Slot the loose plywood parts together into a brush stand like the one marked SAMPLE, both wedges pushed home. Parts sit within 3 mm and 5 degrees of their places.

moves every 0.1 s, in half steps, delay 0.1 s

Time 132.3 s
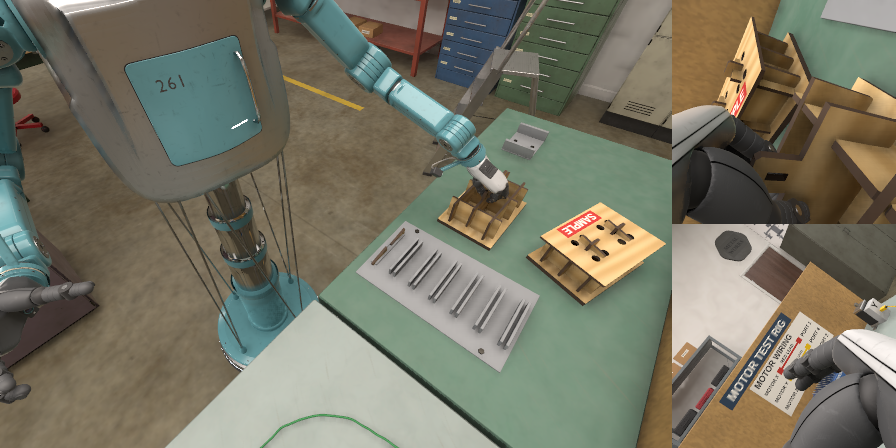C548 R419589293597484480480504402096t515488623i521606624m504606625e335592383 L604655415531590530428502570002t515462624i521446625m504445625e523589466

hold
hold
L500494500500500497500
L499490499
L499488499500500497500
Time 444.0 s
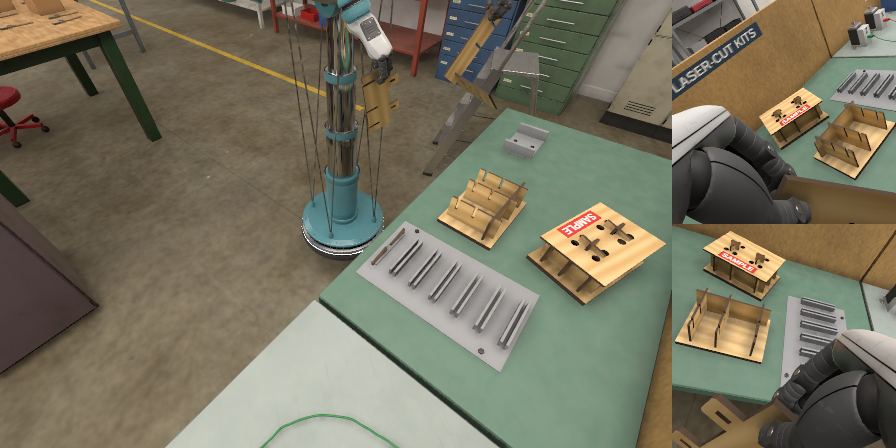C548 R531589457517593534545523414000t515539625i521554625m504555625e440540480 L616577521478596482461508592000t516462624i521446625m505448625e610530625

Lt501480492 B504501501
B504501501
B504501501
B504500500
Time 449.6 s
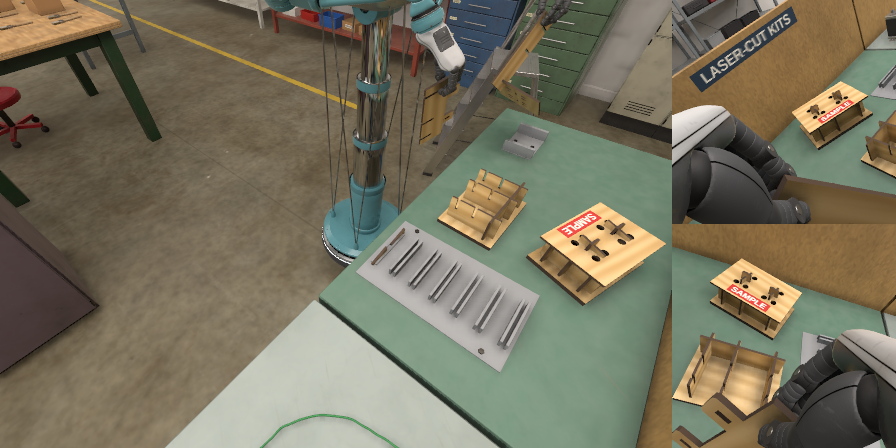C548 R566589440515593535549523416000t515539624i521554625m504554625e474540459 L647577508479596481456508590000t516462624i521446625m504447625e637530611

L509502497
L517506495
L526510492
L533512488500498500500
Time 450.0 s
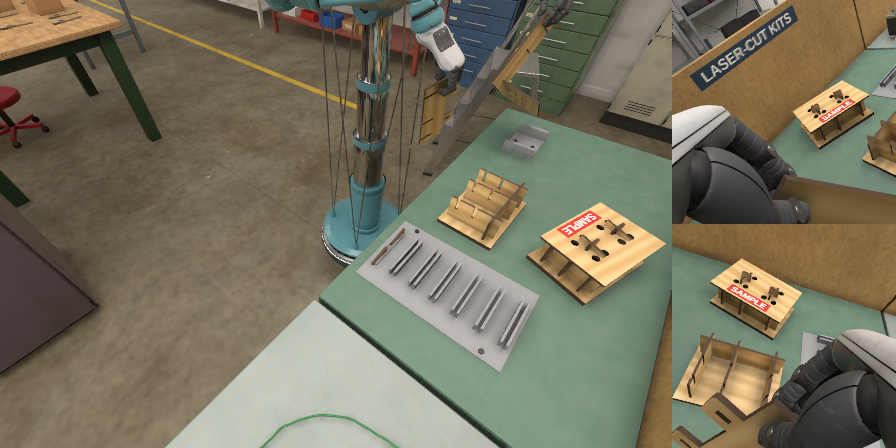C548 R566589440515593535549523416000t515539624i521554625m504554625e474540459 L649578508479596481456508590000t516462624i521446625m504447625e637530611

L536514489
Rt501521491m500494497 L536514489
L537514490
L537514490
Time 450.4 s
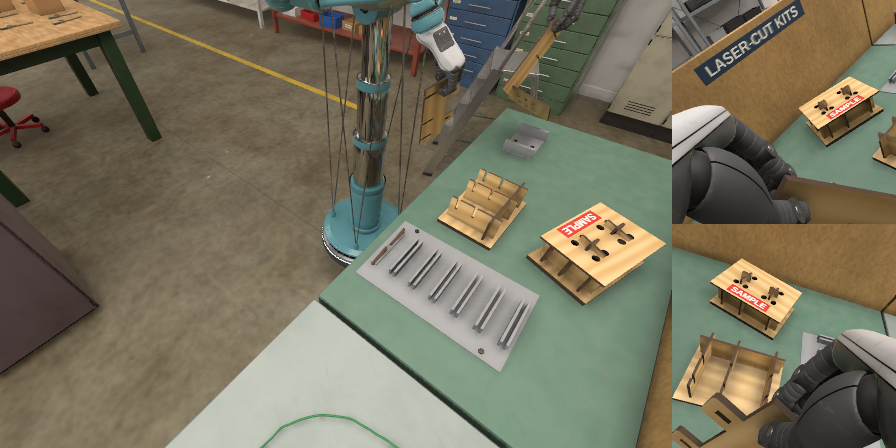C548 R566589440515593535549523416000t515539624i521554625m504554625e474540459 L656581506479596481456508589000t516462624i521446625m504447625e638530606

L536514489499498499500
L534514490
L532514490500498500500
L527514491
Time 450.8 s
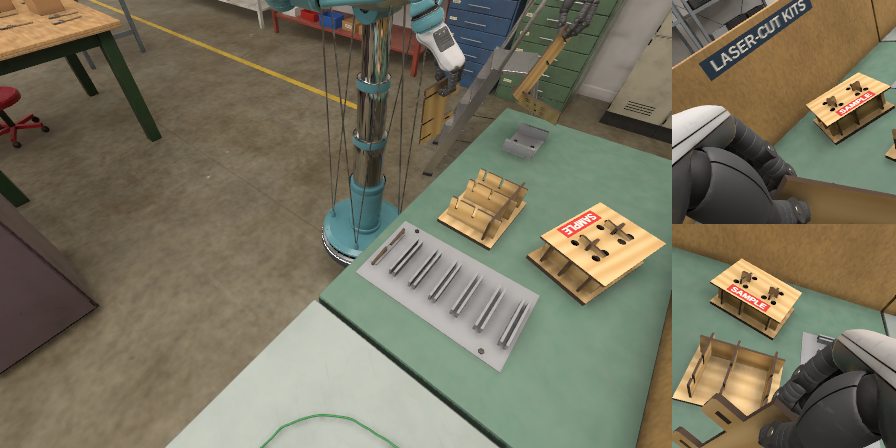C548 R566589440515593535549523416000t515539624i521554625m503555625e474540459 L664584503479596480455509589000t516462624i521446625m504447625e639530602

L519516494
L509518497
L503518500
L501518501
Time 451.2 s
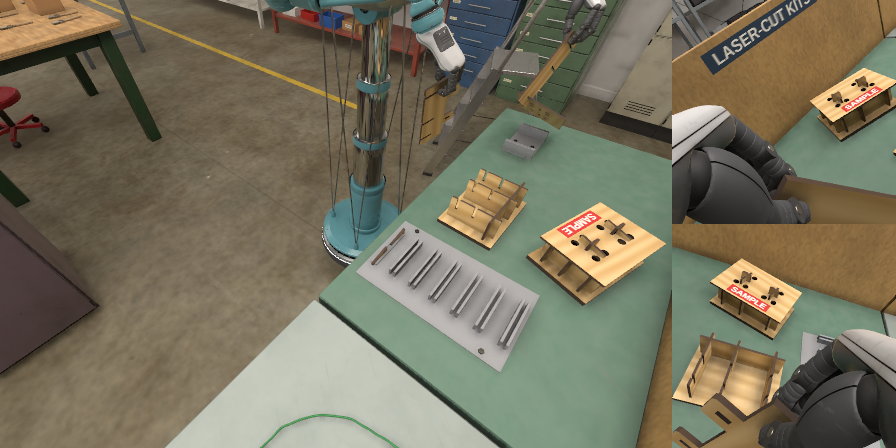C548 R566589440515593535549523416000t515539624i521554625m503555625e474540459 L668588502479596480455508589000t516462624i521446625m504447625e639531598

L500520500
L497520500t500481493m501507497
L496518498500500497500
L490516495502500496500
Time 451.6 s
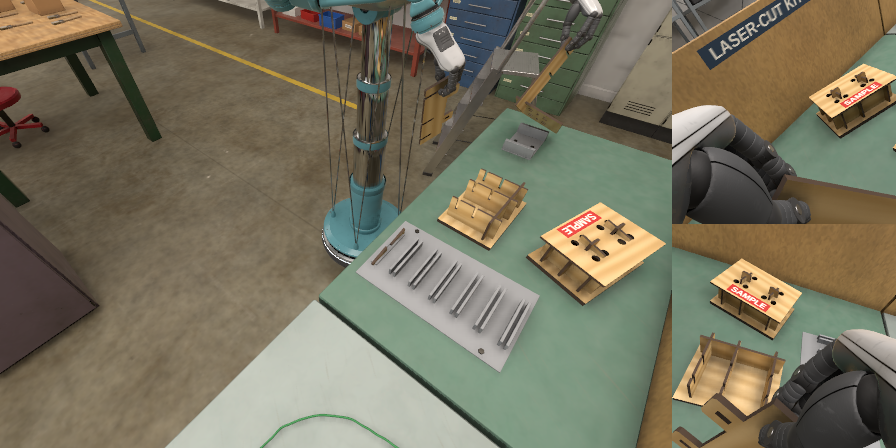C548 R566589440515593535549523416000t515539624i521554625m503555625e474540459 L668592502479596480455508589000t516462624i521446625m504447625e638532596

L483512491504500493500
L476510486505500490500
L474510483506500489500
L472510485506500489500
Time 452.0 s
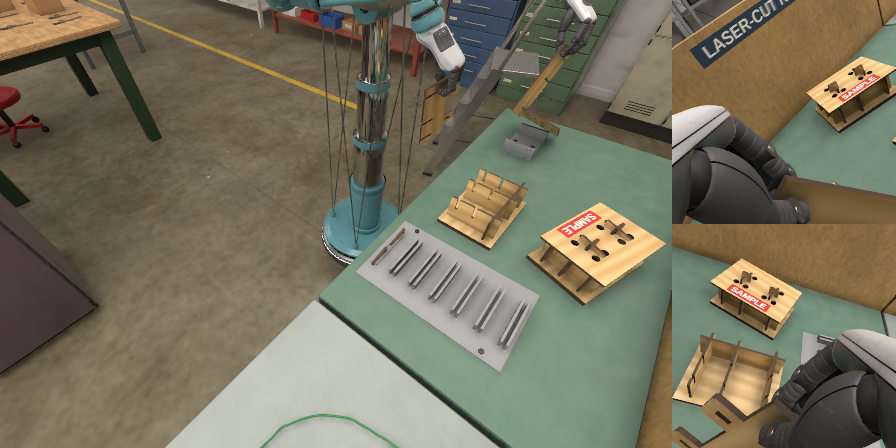C548 R566589440515593535549523416000t515539624i521554625m503555625e474540459 L665596500484597483455508589001t515462624i521446625m505447625e637534595

L474510486506500489500t501481492m500508496
L474512486505500490500
L475512485505500490500
L475514485506500489500
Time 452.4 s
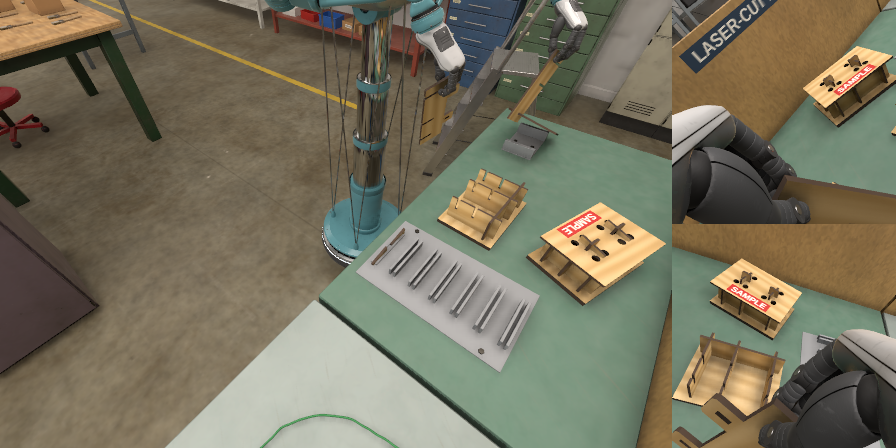C548 R566589440515593535549523416000t515539624i521554625m503555625e474540459 L660598497491599487456508589000t515462624i521446625m504447625e634537593

L474514486506500489500
L474514486507500490500
L476514486507500490500
L476516486505500490500
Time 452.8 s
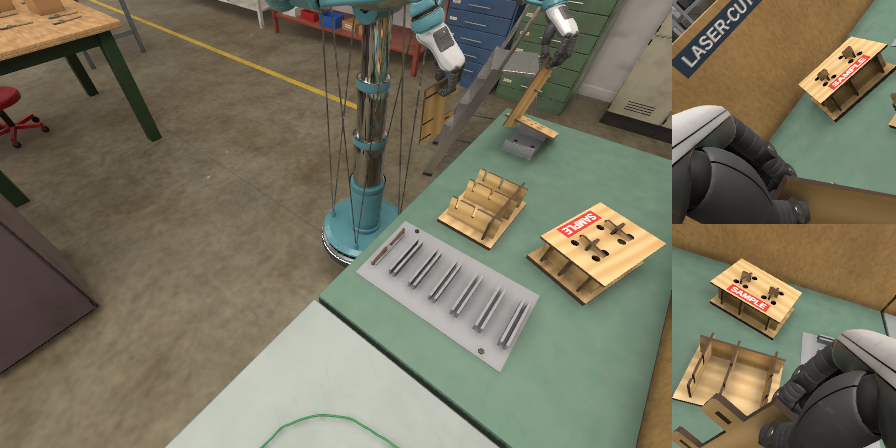C548 R566589440515593535549523416000t515539624i521554625m503555625e474540459 L655601495498600491456508590000t515462624i521446625m504447625e630541590

L475518488505500490500
L475518488506500489500
L476516486506500489500
L476518486506500489500
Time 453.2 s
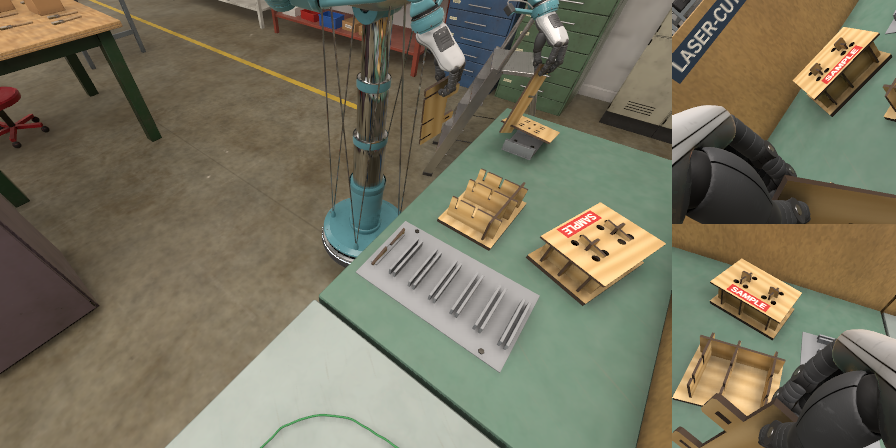C548 R566589440515593535549523416000t515539624i521554625m503555625e474540459 L650605492506600496457507590000t515462624i521446625m504447625e625544586

L478520488506500489500
L478520488505500490500
L478520488505500490500
L478520488506500489500
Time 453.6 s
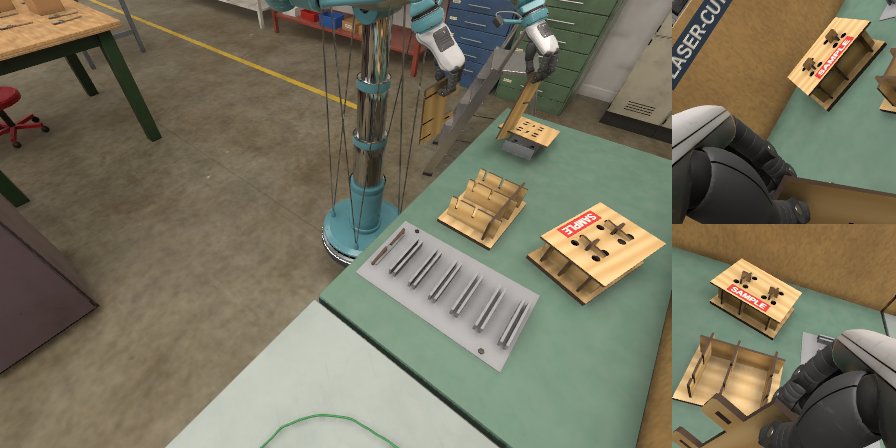C548 R566589440515593535549523416000t515539624i521554625m503555625e474540459 L646609489514599500457506590000t515462624i521446625m504447625e620547582

L479520489506500489500
L479520489506500492500
L481520491506500492500
L483516491505500490500
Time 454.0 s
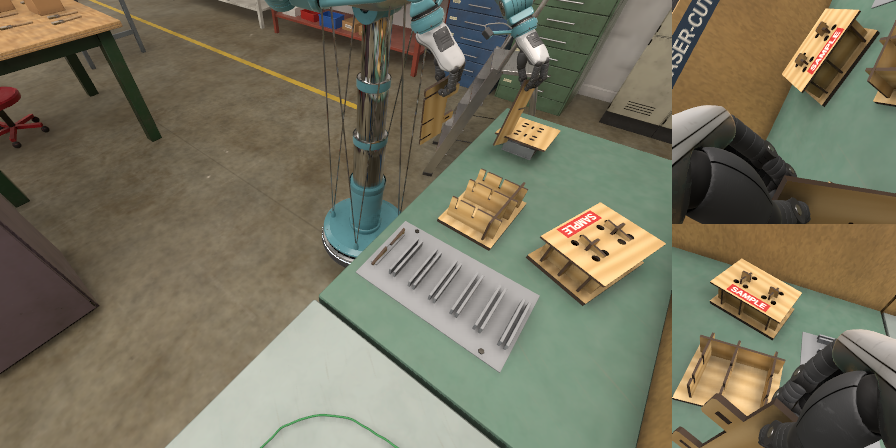C548 R566589440515593535549523416000t515539624i521554625m503555625e474540459 L642613487520598503457506590000t515462624i521446625m504447625e616549577

L488514492503500492500
L489514494503500494500
L489514494503500494500
L488514492504500493500
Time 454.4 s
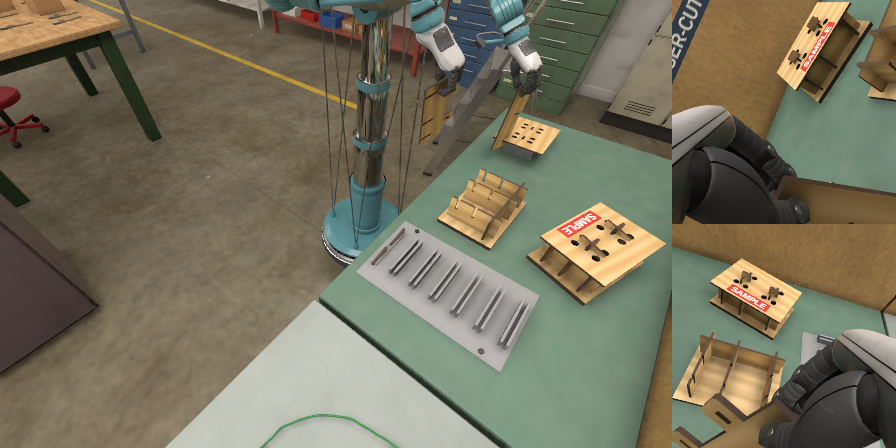C548 R566589440515593535549523416000t515539624i521554625m503555625e474540459 L639617485526596507458505591000t515462624i521446625m504447625e612550574

L488512492504500493500
L489512494503500494500
L490512495503500494500
L490512495503500494500
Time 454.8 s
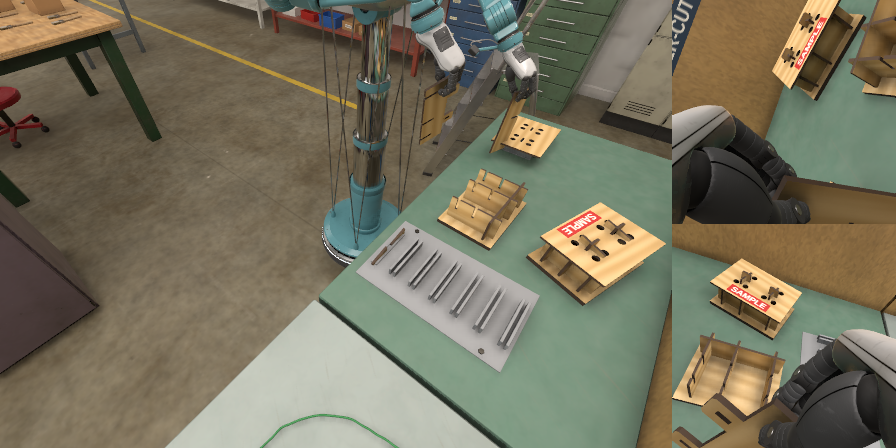C548 R566589440515593535549523416000t515539624i521554625m503555625e474540459 L637620484531595510458504591000t515462624i521446625m504447625e609551570

hold
hold
L499498499
hold
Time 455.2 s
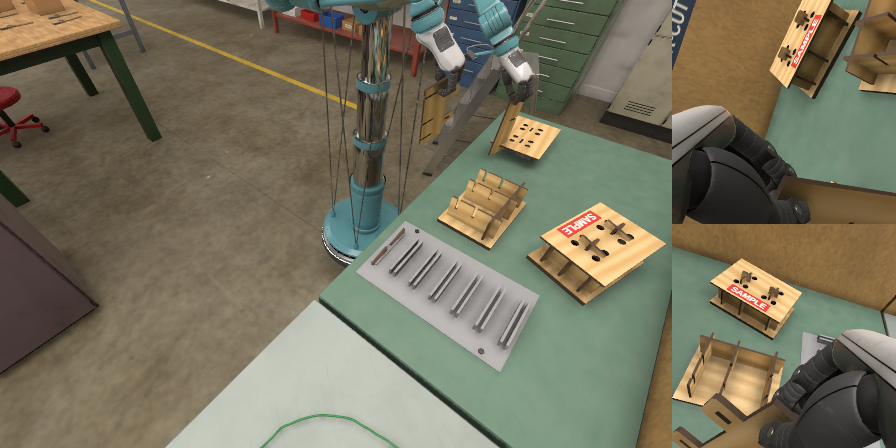C548 R566589440515593535549523416000t515539624i521554625m503555625e474540459 L635622483533594511458504591000t515462624i521446625m504447625e607551569

hold
L500502500
L497504500
L496502498500500497500
L496502498
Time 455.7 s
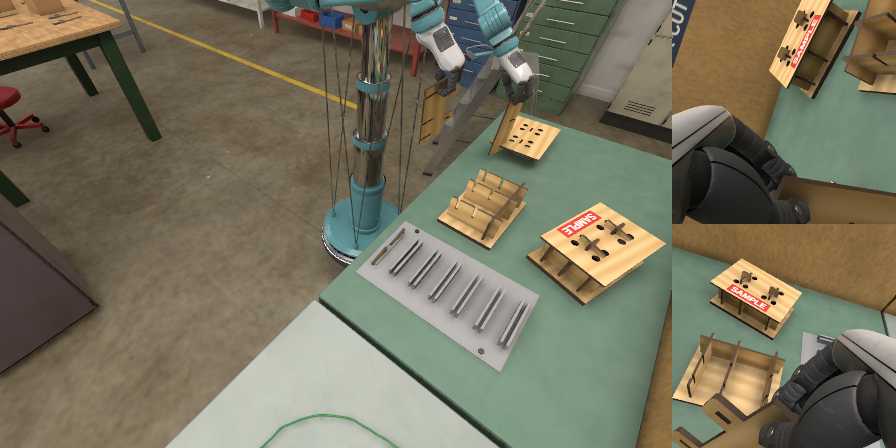C548 R566589440515593535549523416000t515539624i521554625m503555625e474540459 L635622483533594511458504591000t515462624i521446625m504447625e607551568

L496502498501500499500
L496502498501500499500
L494500497
L494500497
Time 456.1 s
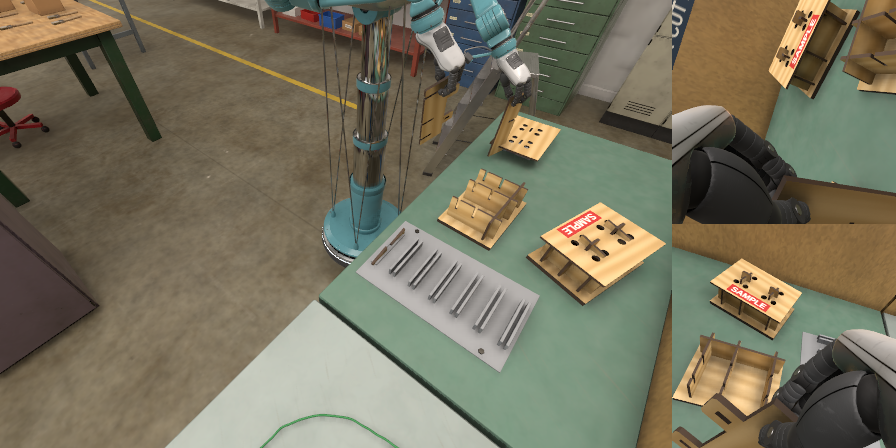C548 R566589440515593535549523416000t515539624i521554625m503555625e474540459 L634623483535593512458504591000t515462624i521446625m504447625e606551567

L492500497
L492500497
L493500496
L493498495
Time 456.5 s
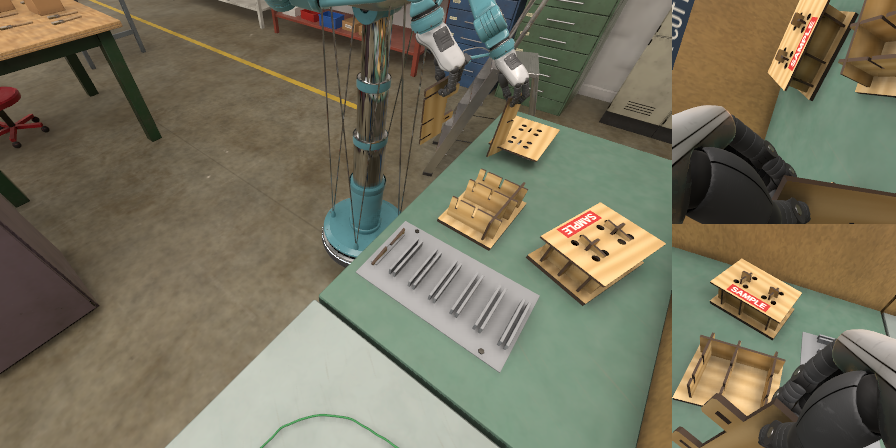C548 R566589440515593535549523416000t515539624i521554625m503555625e474540459 L633623482535593511458504591000t515462624i521446625m504447625e605551567

L494498497
L494500497
hold
hold
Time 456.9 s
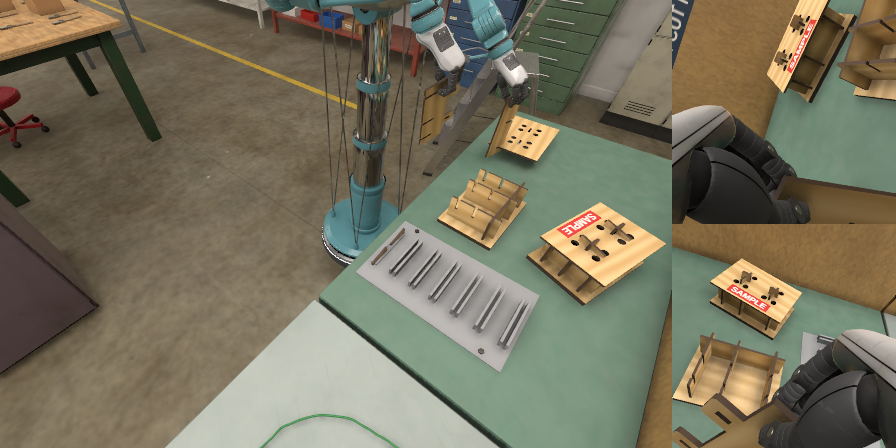C548 R566589440515593535549523416000t515539624i521554625m503555625e474540459 L632623481535593512458504591000t515462624i521446625m504447625e604551566

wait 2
L499500499
L496500498
L494500497
L494500497
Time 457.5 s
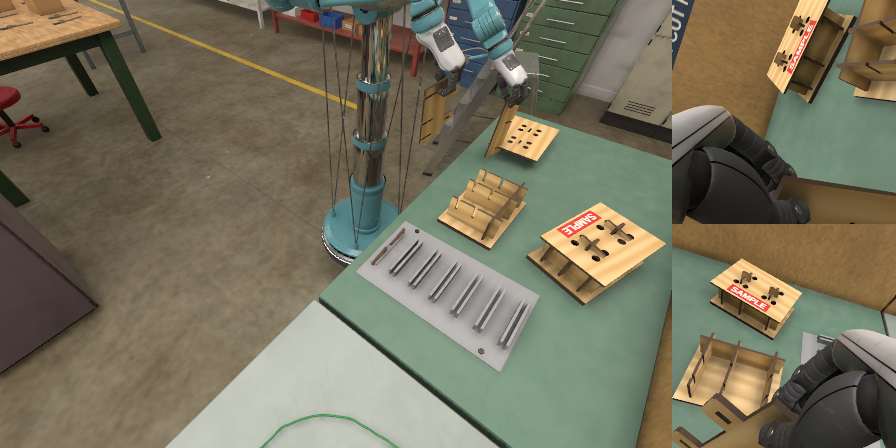C548 R566589440515593535549523416000t515539624i521554625m503555625e474540459 L631623481535593511458504591000t515462624i521446625m504447625e604551565

L494500497e504498496
L493500496
L494500497
L493500496
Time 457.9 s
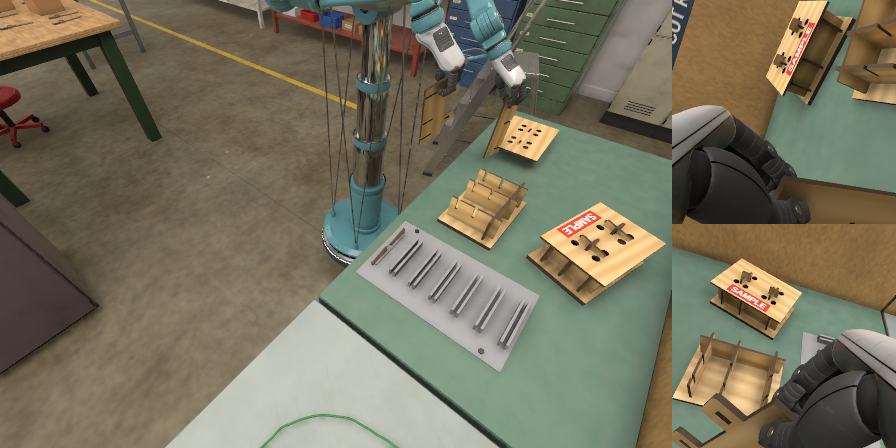C548 R566589440515593535549523416000t515539624i521554625m503555625e474540459 L630623481535593512458504591000t515462624i521446625m504447625e604551565

L493500498
hold
hold
Lt502481493
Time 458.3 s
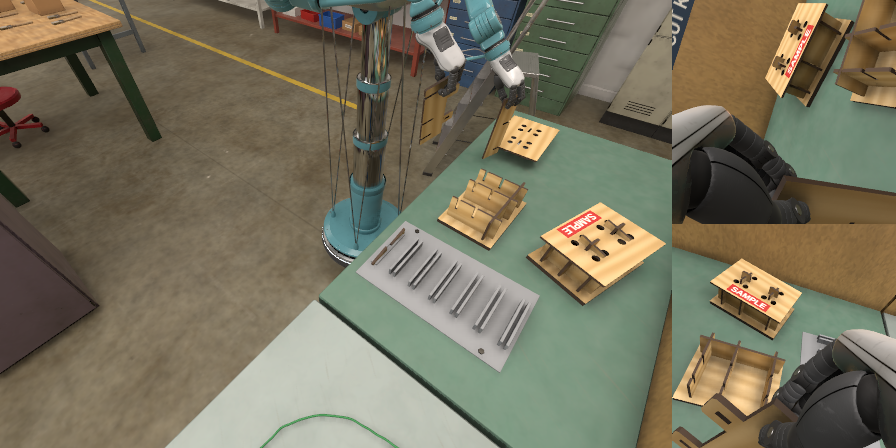C548 R566589440515593535549523416000t515539624i521554625m503555625e474540459 L629623480535593512458504591000t515462624i521446625m504447625e603551564

hold
hold
hold
L496500496
L490500493
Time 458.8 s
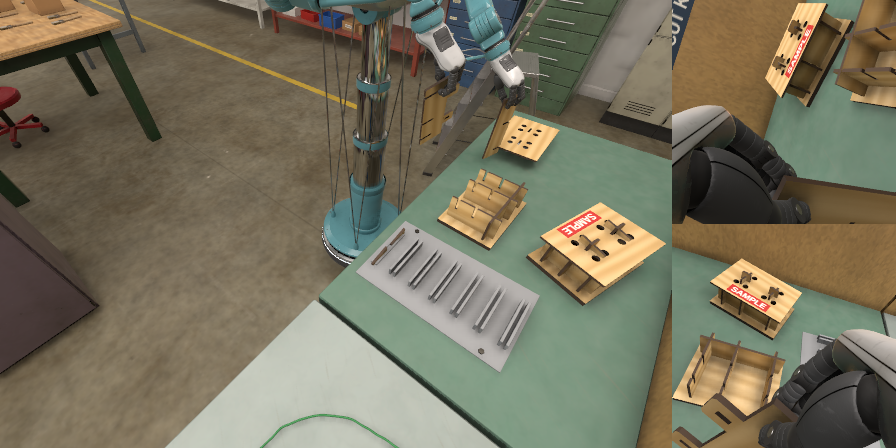C548 R566589440515593535549523416000t515539624i521554625m503555625e474540459 L629623480535593512458504591000t516462624i521446625m504447625e603551564

L486500491
L483500491
L483500491
L483498491
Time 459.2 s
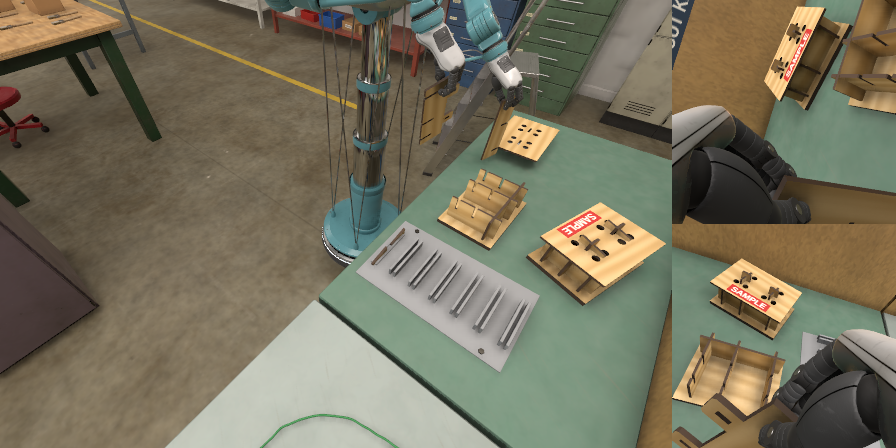C548 R566589440515593535549523416000t515539624i521554625m503555625e474540459 L627623478535593512458504591000t516462624i521446625m504447625e602550562

L485498492
L488500492e499496490
L493500496e504494493
hold
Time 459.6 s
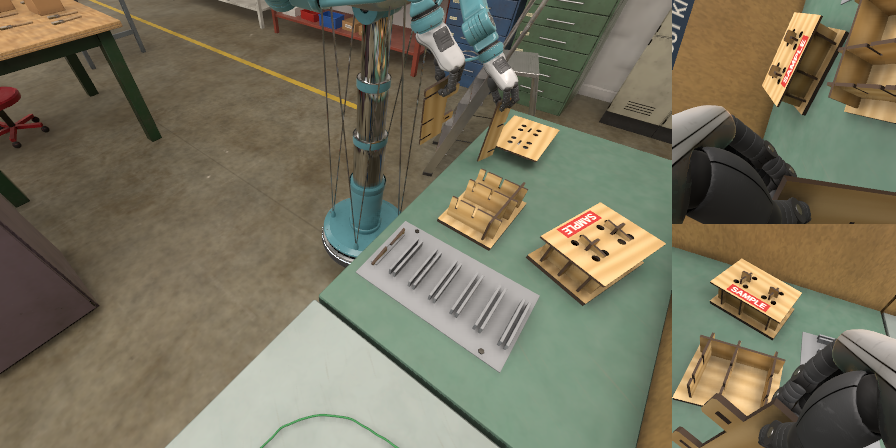C548 R566589440515593535549523416000t515539624i521554625m503555625e474540459 L623623477535593512458504591000t516462624i521446625m504447625e600550561

L500500500
hold
R500498500 L499498499
R500490500 L500490500
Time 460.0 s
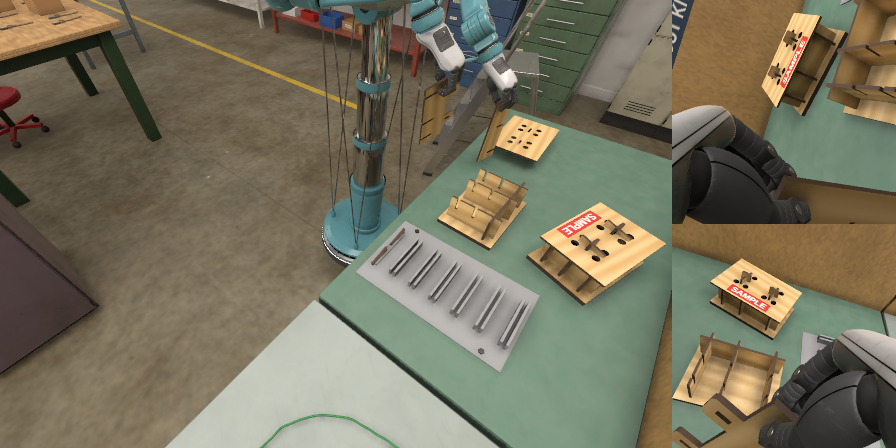C548 R566589440515593535549523416000t515539624i521554625m503555625e474540459 L623623476535593512458504591000t516462624i521446625m504447625e601550560

R503480500 L500478500
R511472503499498499500 L501462501
R525466507500496497500 L500444500
R545466513500494494500 L500426500
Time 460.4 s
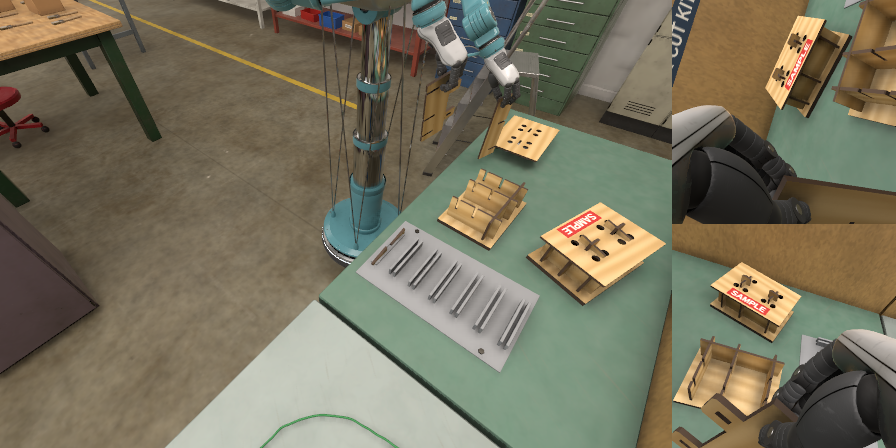C548 R566586440515593535550523416000t515539624i521554625m503555625e475539458 L623620476535593511458504591000t516462624i521446625m504447625e602550562

R559470516499494493500 L500416500
R564474517497492491500 L504412504
R564474517497492491500 L508414509499498501500e526496514
R564474517497492491500 L515420519497496506500e532496522
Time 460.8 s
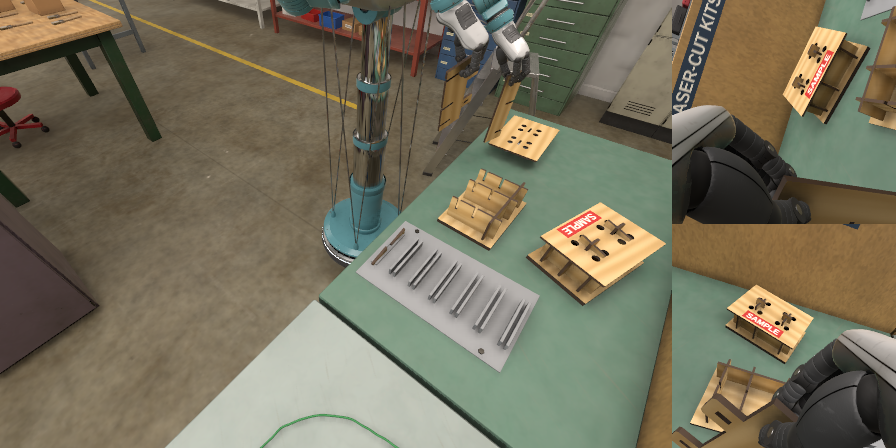C548 R576580443518592535554520418000t515539624i521554625m503555625e484542457 L623604476534593511458505591000t516462624i521446625m504447625e605550566

R564472519497492491500 L524424532493496510500
R564472519497492491500 L535432547490494512500
R566472518497492491500 L543438558487492515500
R566474518497492491500 L548442567487490518500
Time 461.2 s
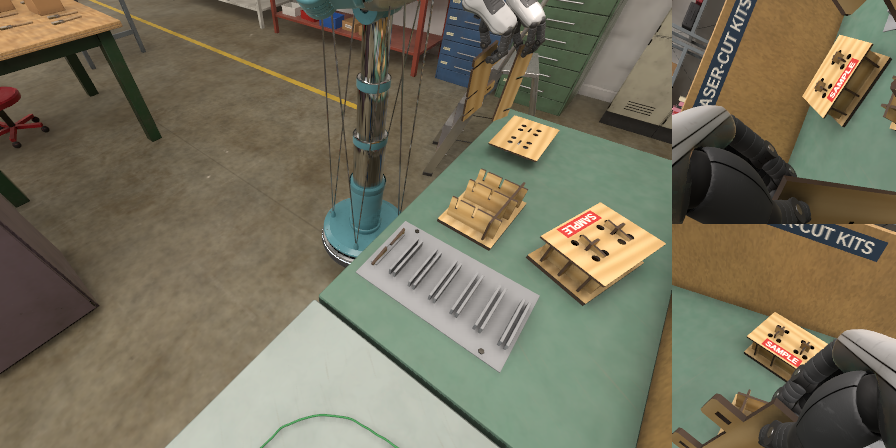C548 R592573447522591534561515422000t515539624i521554625m503555625e495544457 L628585483528596507455507589000t516462624i521446625m504447625e612550573

R566472518499492490500 L551442567487490518500
R563474518499492490500 L551444567487490518500
R563474518497492491500 L551444567487490518500e536480571
R564472517497492491500 L550444568485490519500
